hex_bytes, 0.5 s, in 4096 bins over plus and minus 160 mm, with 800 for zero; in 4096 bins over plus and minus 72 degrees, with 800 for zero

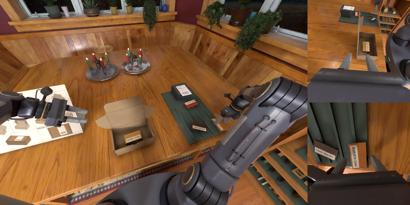R 421 600 407, -25 97 -9, 92 26 29, 76. L -315 416 315, 72 64 27, 36 0 -93, 44. Base. Head -17 46. Camera 1420, 0 72 69, 100 0 0

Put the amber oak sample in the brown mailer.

8007F98A380480D801ACC800800800800800800996800800800800800
